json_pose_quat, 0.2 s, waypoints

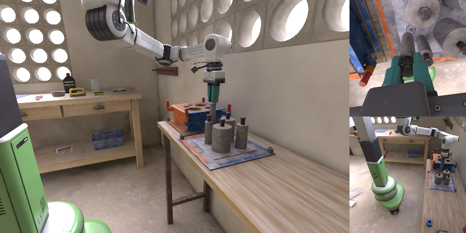R 730 -90 195, 0 0 -100, -1 -100 0, 20. Base. Camera 304 -742 335, 34 90 -27, 93 -36 -3
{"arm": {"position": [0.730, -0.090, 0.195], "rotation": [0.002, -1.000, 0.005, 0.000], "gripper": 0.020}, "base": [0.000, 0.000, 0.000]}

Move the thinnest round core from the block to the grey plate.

{"arm": {"position": [0.729, -0.099, 0.173], "rotation": [0.001, -1.000, 0.005, 0.000], "gripper": 0.000}}
